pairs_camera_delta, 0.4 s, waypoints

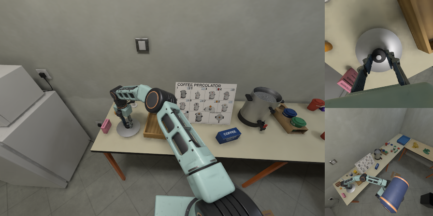R -248 115 918, 0 71 70, 90 31 -31, 46. Base. Camera 772, 0 -71 -71

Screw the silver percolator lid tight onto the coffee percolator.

position x=+7 y=-20 z=-23 rotation rx=+0.0 ry=+0.2 rz=+0.2 grip=-10 | base forward=+0 left=+0 turn_left=+0.0
